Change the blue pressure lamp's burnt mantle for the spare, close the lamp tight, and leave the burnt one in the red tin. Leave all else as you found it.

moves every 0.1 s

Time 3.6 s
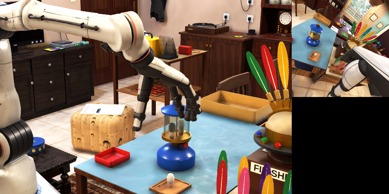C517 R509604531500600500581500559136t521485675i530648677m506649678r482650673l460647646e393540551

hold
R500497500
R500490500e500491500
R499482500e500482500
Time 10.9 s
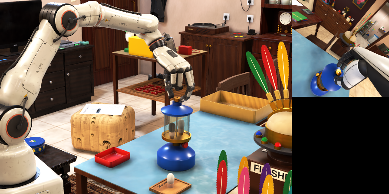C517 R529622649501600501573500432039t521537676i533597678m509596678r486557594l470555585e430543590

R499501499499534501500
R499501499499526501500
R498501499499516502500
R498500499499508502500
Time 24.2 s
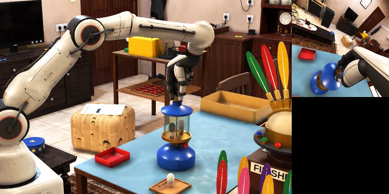C517 R528623649500600501462500593017t521546676i534584678m508584677r486560580l469559572e452552577

Rt502509497i499494498m500496498
Rt500503499i499498499m500498499
R499499499499502500500t500499500i499501500m499500500r500499500
R500498499499507500500i500501500m500501500
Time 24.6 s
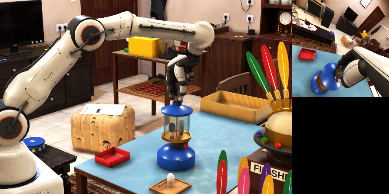C517 R528623649500600500464500593019t520544676i534585678m508585677r486560579l469559572e452552577

R500499499500513500500t500499500i500502500m500502500
R499499499500524500500t500498500i500502500m500502500
R499498499500533499500t500495500i500506500m500506500r500499502l500499502
R499498499501537498500t501497500i499506499r500498506l500498505
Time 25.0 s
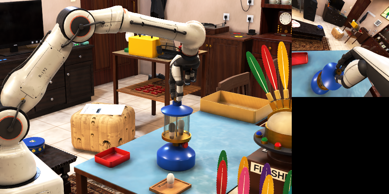C517 R528623649499600499497501600026t520542676i534589678m508588677r486559580l469559573e443543573

R499498499501537498500i500504500r500496506l500498504
R499498499500534499500m501502500r500499508l501498507
R499498499500530499500t500500501r500500506l501499506
R499499500500527498500i500499500r500501505l501499506
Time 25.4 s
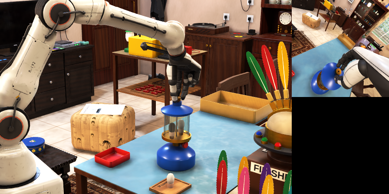C517 R529623649498600500548501588031t521540676i534593678m509592677r486557590l469556581e430535569

R499498500500525498500r500500503l500500503
R498498500499524498500r500500502l500500502
R499499499499523499500
R499499499499523499500
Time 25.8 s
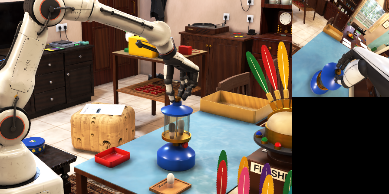C517 R528623649499600501577500564031t521540677i534592678m509593677r486557593l469556585e424532569

R499499499499522499500
R498498500499522499500
R499498500499525499500r499500501
R499499500499527499500
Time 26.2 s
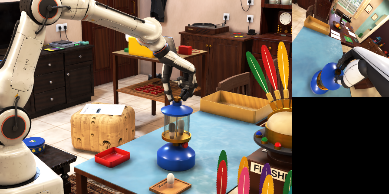C517 R528623649499600501595501533031t521540677i534592678m509593677r486557593l469556585e421532571

R499499499499528499500
R499499499499534499500
R500499499498540500500
R500499500498544500500
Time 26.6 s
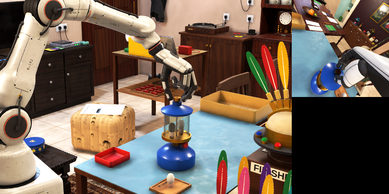C517 R528622649499600502598501481031t521540677i534592678m509593677r485557594l469556585e423535578

R499499500498543500500
R498500500498542500500
R498500499498539500500
R499501499499535501500
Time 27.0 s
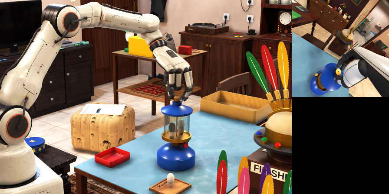C517 R528622649501600501568500427031t521540677i534592678m509593677r485557594l469556585e433546593

R499501499499526501500
R499501499499516501500
R499500499499507501500
hold
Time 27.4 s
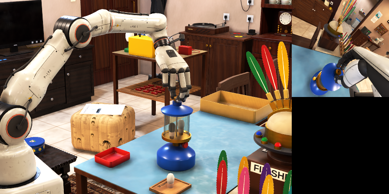C517 R528622649501600500545500411031t521540677i534592678m509593677r485557594l469556585e439555599

hold
Rt500503500i500498500m500499501
Rt500506500i500495500m500496501
R499499499500499500500t500506500i500495500m500495500
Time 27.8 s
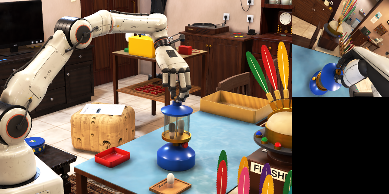C517 R528623649500600500545500411027t521542677i534590678m509591678r485557594l469556585e439555600

Rt500501500i500495500m500494500
R500499498500499500500i500495500m500494500
R500499498500498500500i500495500m500495500
R499499499501495500500t500504499i500499499m500499499
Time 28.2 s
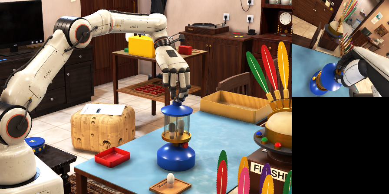C517 R528622649500600500547500412021t521542677i534584678m509584679r485557594l469556585e439554599

R499499499501489500500t501513497i499497499m500497498r500500498l501500498
R500499499500479500500t502521494i498493497m499493496r500500496l501501496
R500499498500469500500t502525492i498489496m499490495r500500496
R500498498501463500500r500500496l501501496
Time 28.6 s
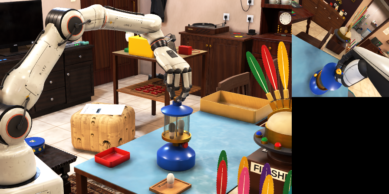C517 R528623649499600499572500431018t521545677i534584678m508584677r486557590l470557581e432545592

R500498498501460500500r500501496l501501497
R500498498501458499500r500501496l501501497
R500498498501456499500m500491497r500501496l500501497
R500498498502457500500
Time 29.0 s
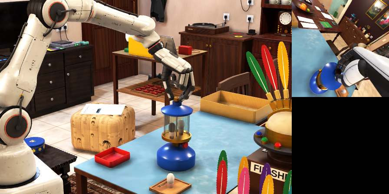C517 R528623649499600499599501488017t521546676i534584678m508584677r486558585l470558577e423535578

R500498498502463500500r500501496l500501497
R500498498502469499500
R500499499502473499500m500490496r500501497l500501497
R500499499501475500500
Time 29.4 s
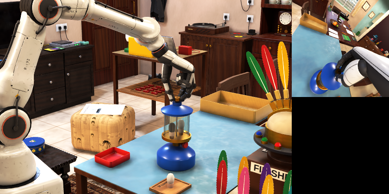C517 R528623649500600499593500537017t521546676i534584678m509584677r486559581l469559574e421532571

R500498499501476500500r499502498
R500499499502478501500
R500499499502478501500
R500498499501477500500
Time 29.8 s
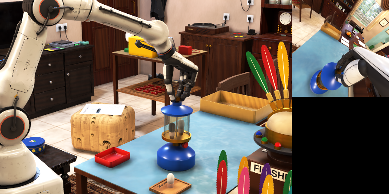C517 R528623649500600499574501567017t521546676i534584678m509584677r485560580l469560573e424532569

R500499499501476500500
R500499499501474501500
R500499499501471501500
R500499499501469501500
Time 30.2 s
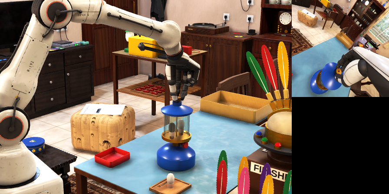C517 R528623649501600499542500591017t521546676i534584678m509584677r485560580l469560573e431535569

R500499500501466501500
R500499500500463502500
R499499499500462502500
R499499499501465502500
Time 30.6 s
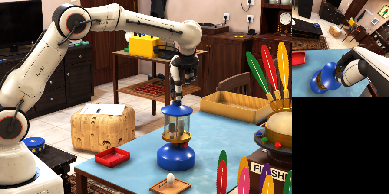C517 R529623649501600499489501599017t521546676i534584678m509584677r485560580l469560573e445544574

R499499499500475501500
R499499499500485501500
R499499499500493502500
hold
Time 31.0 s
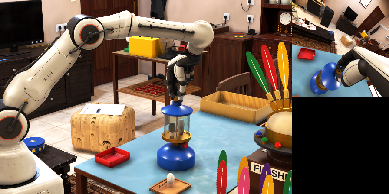C517 R529622649501600501464500593017t521546676i534585678m509584678r485560580l469560573e452552577

hold
R498499499499500500500
hold
Rt502516495i498492497m500493497
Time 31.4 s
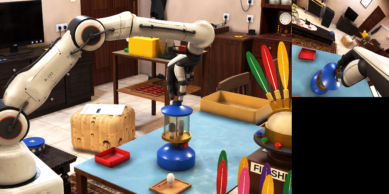C517 R529623649500600500463500593017t521546676i534584678m509584678r485560580l469560573e452552577

Rt501505499i499498499m500498499
R499499500500502500500t500499500i500501500m500501500
R499499500500507500500t500499500i500501500m500501500
R499499499500513500500t500499500i500502500m500502500
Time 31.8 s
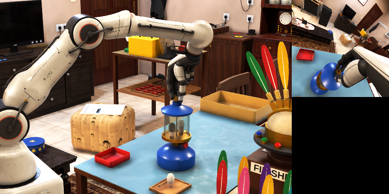C517 R528622649499600500470500595021t520543677i534586678m509586678r485560580l469560573e451551576

R499499499500524499500t501498500i500503500m500502500
R499499499500533499500t501495500i500505500m500507500r500499502l500499502
R499498499500536499500t501497500i500505500m500506500r500499505l501497504
R499498499500537499500t500499500r500499505l501497508
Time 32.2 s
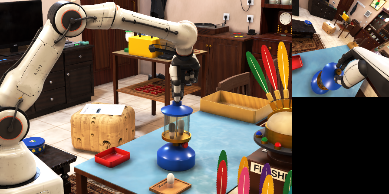C517 R528623649498600499519501598031t521540677i534592678m509593678r486559583l469557576e440540572

R499498499500534498500i499501500r500498509l501499505
R499498499500530498500l500500504
R499498499500527498500r500499506l501500502
R499498499500525498500l501500502
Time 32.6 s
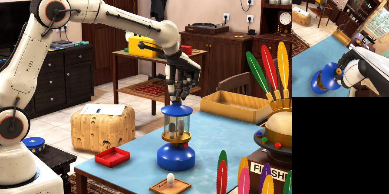C517 R528623649498600500560501580031t521540677i533592678m509593678r486557592l469557582e428534569

R499499499500524498500r500500502l501500502
R499499499499523499500
R499498499499523499500r500500501l500499502
R499499500499523499500
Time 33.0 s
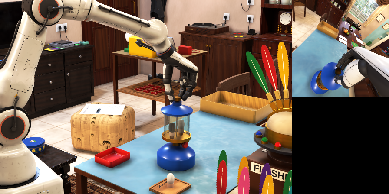C517 R528623649498600500585501553031t521540677i533592678m509593678r486557594l469556584e423532569

R499499500499523499500l501499501
R499498500499524499500
R499498499499526499500
R500498499499528499500
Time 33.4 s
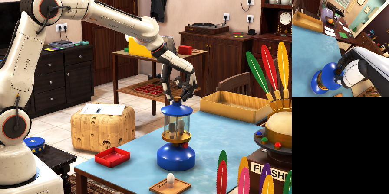C517 R528623649499600501598501517031t521540677i533592678m509593678r486557594l470555584e421532572

R500499499499533499500
R500499499498541499500
R499499500498545499500
R499499500498543500500
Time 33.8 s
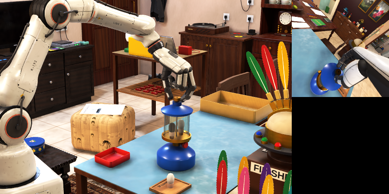C517 R528622649500600501590501457031t521540677i533592678m509593678r486557594l470555584e425537582

R499500499498541500500
R499500499499538500500
R499500499499535501500
R499500500499526501500
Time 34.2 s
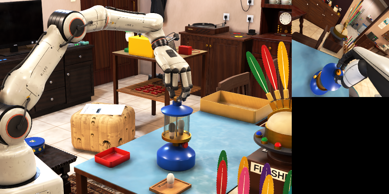C517 R528622649501600501554501416031t521540677i533592678m509593678r486557594l470555584e435549595

R499501500499516501500
R499500499499508501500
R500500498
hold
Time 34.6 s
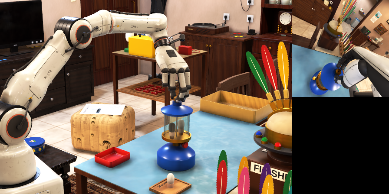C517 R528623649500600500545500411031t521540677i533592678m509593678r486557594l470555584e439555600

hold
Rt500503500i500499500m500498500
R500499498500499500500t500505500i500496500m500495500
Rt500505500
R499499499500499500500t500500499i500496500m500495500
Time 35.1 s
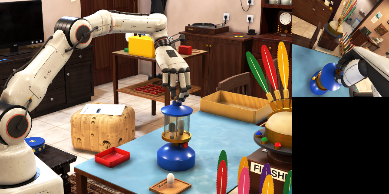C517 R528623649500600500546500411025t521543677i533589678m509589678r486557594l470555584e439555599

Rt500500499i500496500m500495500
R500499498500498500500i500496500m500495500
R500499498501494500500t500499500i500496500m500499500
R500499499501489500500t501507498i500498499m500498498r500500498l500500499
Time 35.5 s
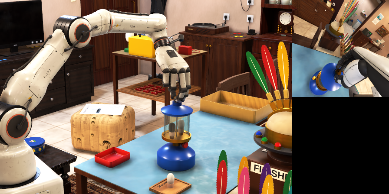C517 R528623649500600500550500413022t521542676i534585678m509584678r486557594l470555584e438553598

R499498499500479500500t501517496i499496498m500494497r500500496l500500496
R499498499500469500500t502523494i498492497m499491496r500500496l501501496
R500498498501463500500t501521494r500500496l501501496
R500498498501460499500i499489497m499490496r500500496l501501496
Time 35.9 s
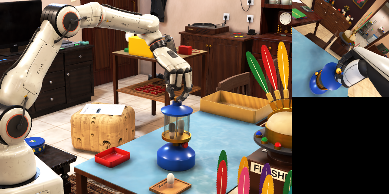C517 R528623649499600499582501442018t522545676i533586678m508583677r486557589l470556580e430542589

R500498498501458499500r500501496
R500498498501456500500m500491497r500501496l500501497
R500498498502458500500r500501496l500501497
R500498499502463499500
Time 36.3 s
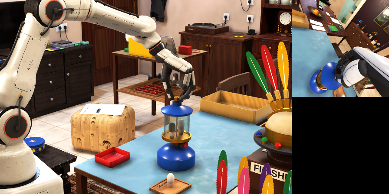C517 R528623649499600499600501504018t522545676i534585678m509583677r486557584l470558576e422533576

R500498499502469500500r500501497l500501497
R499498499502472500500
R499499499502475500500r499502498l500501498
R500498498501477500500
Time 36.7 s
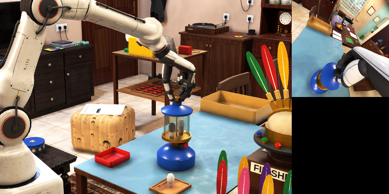C517 R528623649500600499589501546018t522545676i534585678m509583678r486559581l469559573e422532570

R500498498501478500500
R500499499501477500500t500520494r500502499
R500498499501477501500
R500498499501477501500
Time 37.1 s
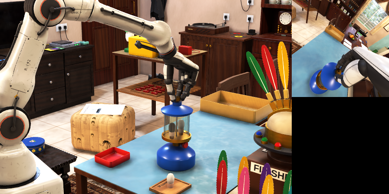C517 R528623649500600499568501574017t522545676i534585678m509583678r486561580l469559572e425532569

R500499499501475501500
R499499499501472501500
R499499499501468501500
R500499499501465502500
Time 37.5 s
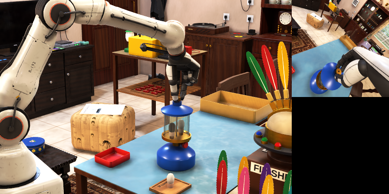C517 R528623649501600499530501595017t522545676i534585678m509583678r486561580l469559572e433536570

R500499499501464502500
R499499499501463502500
R499499499500465502500
R499499499500474502500
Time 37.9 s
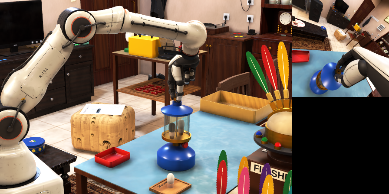C517 R529622649501600500476500597017t522545676i534585678m509583678r486561580l469559572e448547575

R499499499500485501500
R499499499499493501500
hold
hold
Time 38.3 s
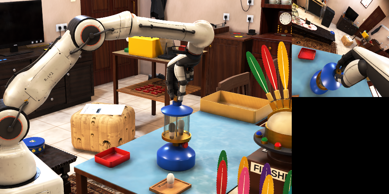C517 R529622649501600500462500593017t522545676i534585678m509583678r486561580l469559572e452552577

hold
hold
Rt499514496i498492497m500494497
R499499499500502500500t500504499i499498499m500498499
R499499499500506500500t500499500i500501500m500501500
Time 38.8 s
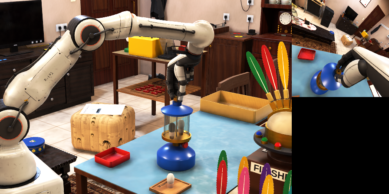C517 R529622649500600500465500594019t522544676i534586678m509584678r486561580l469559572e452552577

R499499498500512500500t500499500i500501500m500501500
R499499498500522500500t500499500i500502500m500501500
R499499499500532499500t500498500i500503500m500502500
R499498499500537499500t500496500i500505500m500506500r500499502l500499502
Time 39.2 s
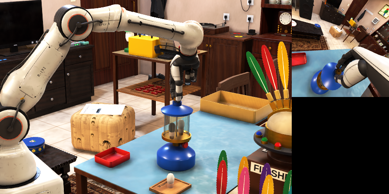C517 R528623649499600499502501600025t522542676i534589678m509587678r486561580l469559572e444543573

R499498499501538499500m500508499r500496505l501498505
R499498499501535498500t500499500m500505500r500497509l500498504
R499498499500531498500m500501500r500500506l501498507
R498498499500527498500r500500504l501499505
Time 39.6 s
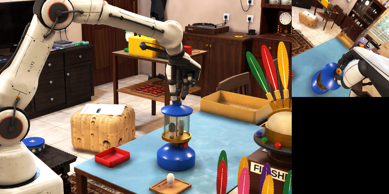C517 R528623649499600500551501586031t522540676i534592678m509593678r486558588l469556580e430535569

R499499499500525498500r500500503l500500504
R499498500499524499500r500500503l500500502
R499499500499524499500r500500503l501500503
R499499500499523499500r500500503l501500502
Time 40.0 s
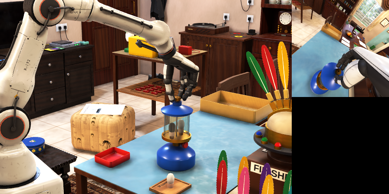C517 R528623649499600500579501561031t522540676i534592678m509593678r486558592l470556583e424532569

R498498500499522499500r500499502l501500502
R499498499499523499500
R499499499499524499500
R499499500499526499500
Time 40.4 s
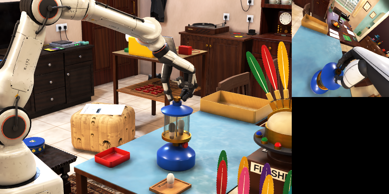C517 R528623649499600501596501529031t522540676i534592678m509593678r486557594l470556585e421532571

R499498500499528499500
R500498499499533499500
R500499499499540499500
R499499500498544499500
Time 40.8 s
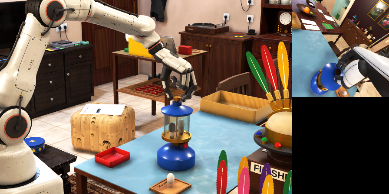C517 R528622649500600502597501475031t522540676i534592678m509593678r486557594l470556585e423534578

R499499500498544500500
R499500500498542500500
R499501500498539500500
R499500499499536501500
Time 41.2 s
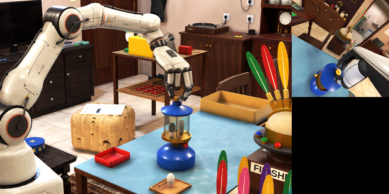C517 R528622649501600501564500423031t522540676i534592678m509593678r486557594l470556585e432546593

R499500499499527501500
R499501499499516501500
R498501499499508501500
hold
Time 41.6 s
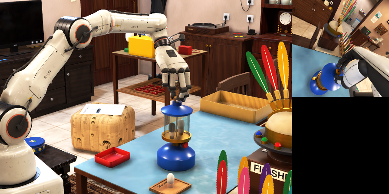C517 R528622649500600500545500411031t522540676i534592678m509593678r486557594l470556585e439555599

hold
hold
R500499499t500501500i500499500m500499500
R500499499500499500500t500504500i500495500m500495500
hold
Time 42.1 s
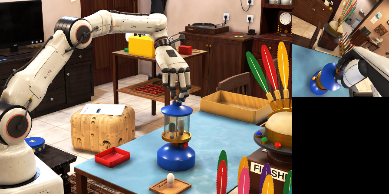C517 R528622649500600500546500411026t522542676i534589678m509589678r486557594l470556585e439555600

R500499499501499500500t499504500i500495500m500495500
Rt499503500i500495500m500495500
R500499498500498500500t500499500i499500500m500495500
R499499498500494500500m500495500
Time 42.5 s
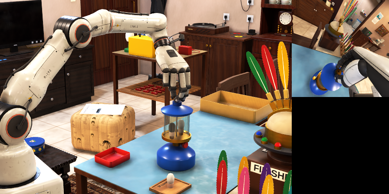C517 R528622649500600500549500413021t521543677i534587678m509584678r486557594l470556585e439554599

R499499499500489500500t501505499i499496499m500499499
R500498499500479500500t501513497i499492498m500496497r500501496l500500497
R500499499500469500500t501520495i499489497m500493496r500500496
R499498498501463500500t502522493i498488496m500491496r500500496l501501496
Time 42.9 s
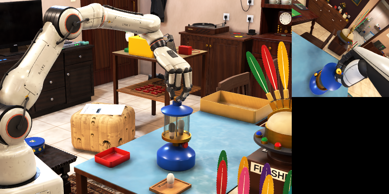C517 R528623649499600499577500436017t522546676i534585678m509583677r486557590l470556582e433546592

R500498498501461499500r500500496l501501496
R500498498502458499500m499491496r500500496
R500498498502456500500r500501496l500501497
R500498498501457500500r500501496l500501497
